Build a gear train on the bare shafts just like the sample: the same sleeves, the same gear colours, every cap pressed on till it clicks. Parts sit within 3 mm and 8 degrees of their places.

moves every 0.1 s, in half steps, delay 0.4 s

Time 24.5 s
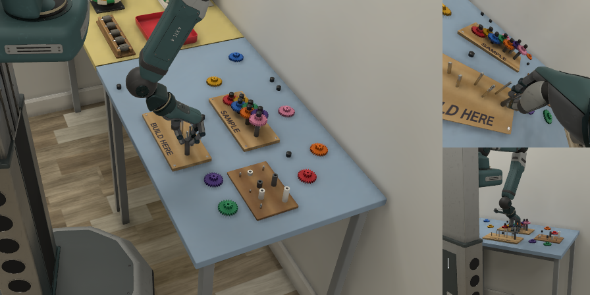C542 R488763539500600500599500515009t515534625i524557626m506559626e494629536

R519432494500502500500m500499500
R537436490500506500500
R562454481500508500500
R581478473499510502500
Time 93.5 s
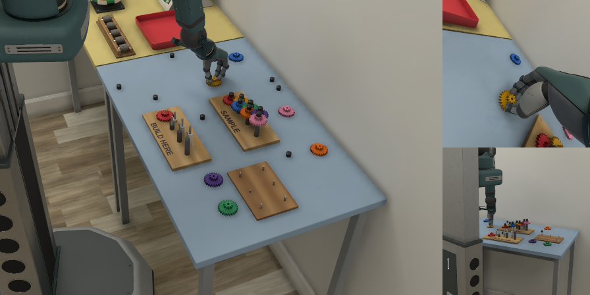C542 R507774628500600500570500571017t516529623i524564624m506559625e469638584

hold
hold
Rt500508498
hold
hold
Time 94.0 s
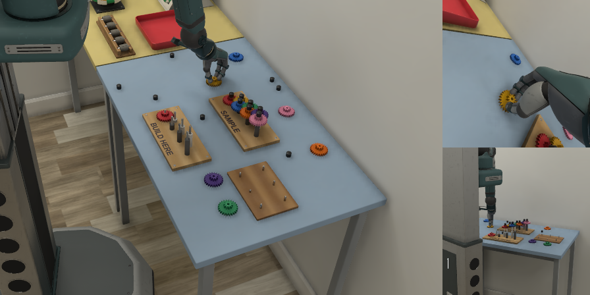C542 R507774628500600500570500571016t516530624i523563624m507558625e469638584

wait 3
R499492497
R498484492
R494474478500502500500
R487468461500504500500
R478468436500508500500
R471470419500508500500
R464474408500510500500
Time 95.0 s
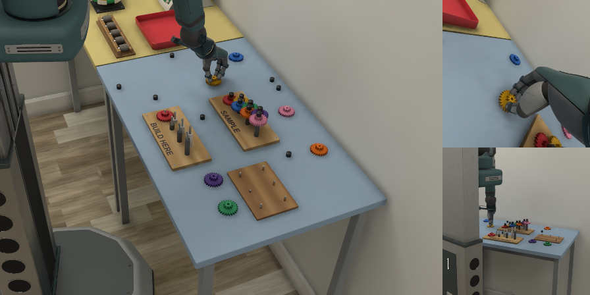C542 R507772627500600500570500571016t516530624i523563624m507558625e469636584

R459478403499510502500
R455478403499510502500
R452478404500510500500
R448480406500510500500
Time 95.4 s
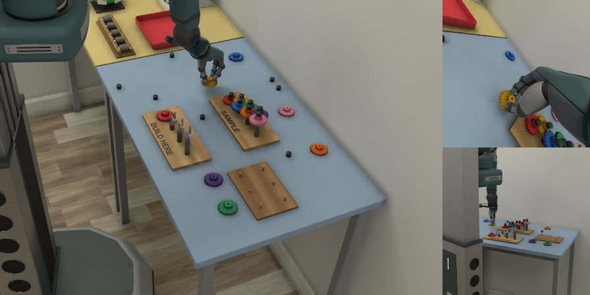C542 R502766615500600500573499568016t516530624i523563624m507558625e472627581

R447482408499510502500
R448486415499510502500
R451494426500510500500
R462504443
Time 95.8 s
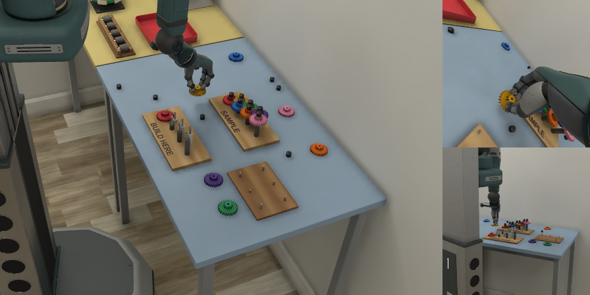C542 R493761595500600501578499563016t516530624i523563624m507558625e475620576

R475512462499504502500
R488512480499502502500
R495508493
R498504499500500500500
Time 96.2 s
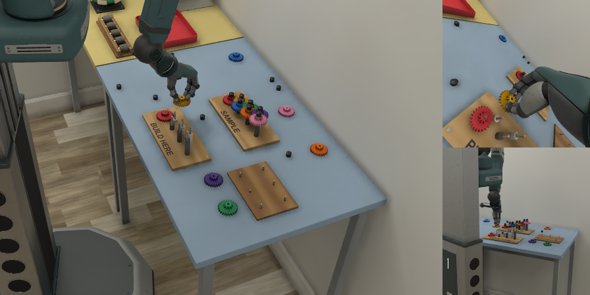C542 R482758578500600501582499557016t516530624i523563624m507558625e479620571

R500504500
hold
hold
hold
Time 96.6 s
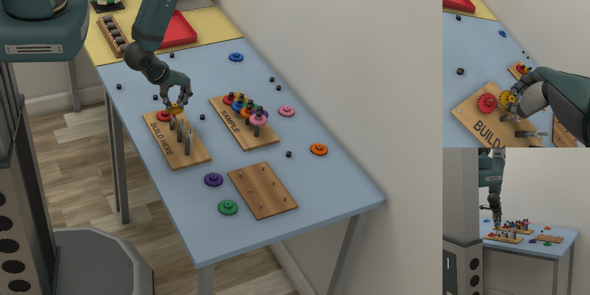C542 R479760573500600500584500555016t516530624i523563624m507558625e480624570

hold
R501504498
R501508498
R500510500
R500512500496496498500
R499514502495490497500
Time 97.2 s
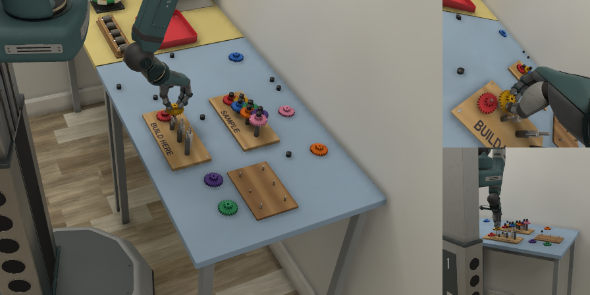C542 R479760573500600500584500555016t516530624i523563624m507558625e480624570

R499514502494488494500
R499512502494488494500
R499510502495490497500
R499508502496492498500
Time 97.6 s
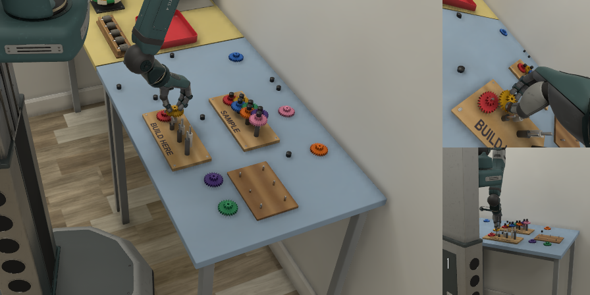C542 R479763573500600499583500556016t516530624i523563624m507558625e481626570

R500510500
R500512500
R501512498502504501500
R501510498504508502500
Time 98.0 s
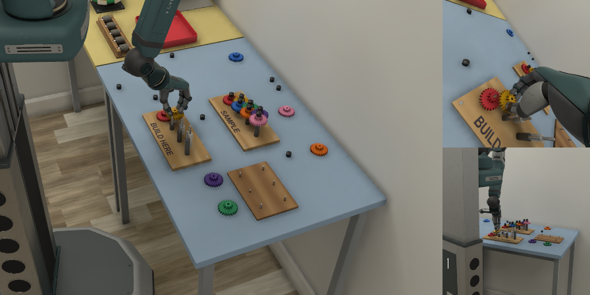C542 R479765573504600495578500562016t516530624i523563624m507558625e480629571

R501508498505508503500
hold
R500502500502502501500
hold
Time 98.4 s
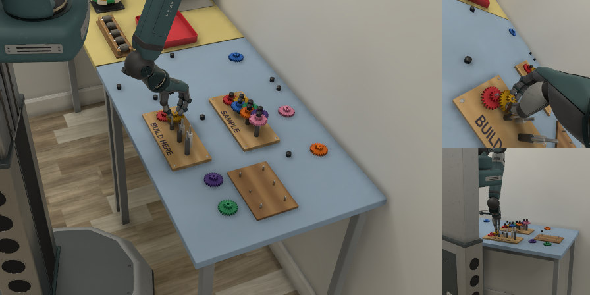C542 R479767573504600495578500563016t516530624i523563624m507558625e480631571

hold
Rt501506498i500498499m500496498
R500500500t500502500i500499500m500499500
Rt500499500i500501500m500501500
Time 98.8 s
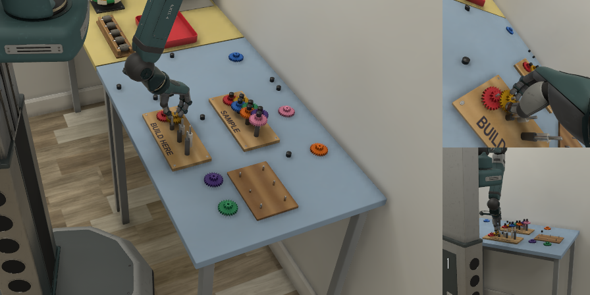C542 R479768573503600497580500560016t516529624i523563624m507558625e480632570

Rt500497500i500504500m500503500
R500492500t500496500i500505500m500505500
R502480501
R510462510t500499500i500501500m500506500
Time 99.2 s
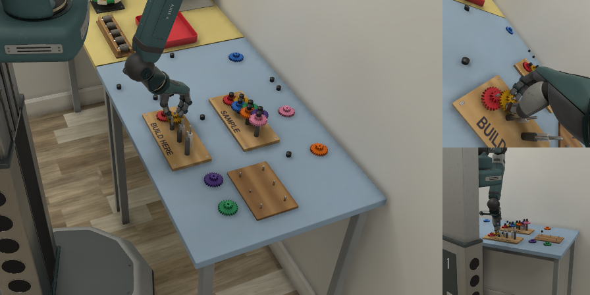C542 R479768573503600497580500560017t516529624i523563624m507558625e480632570

R522450523500498500500t499500500i500500501m500506500
R537448545500494500500t499500500i500501501
R550454563500492500500
R562468579499492502500
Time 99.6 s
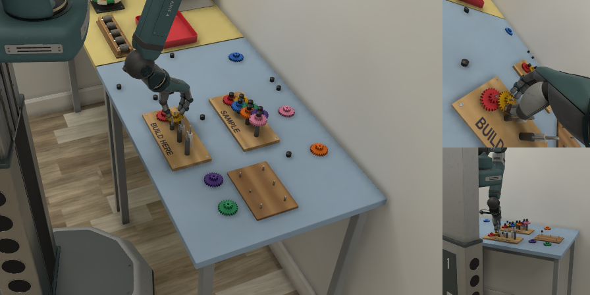C542 R479766574503600497580500560026t516525624i523567624m507563625e480630570

R567480591501492503500i500501500m500501500
R566486597502494501500
R562488600502494501500
R559486600502494501500
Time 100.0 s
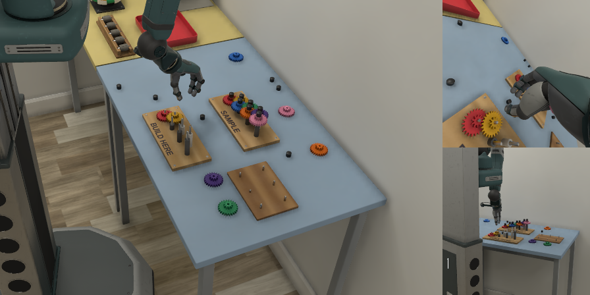C542 R487756584503600497578500563029t515525624i523568625m507568625e478617572

R557486601502494501500
R555488605503494499500
R551488607503494499500
R547488607502494501500
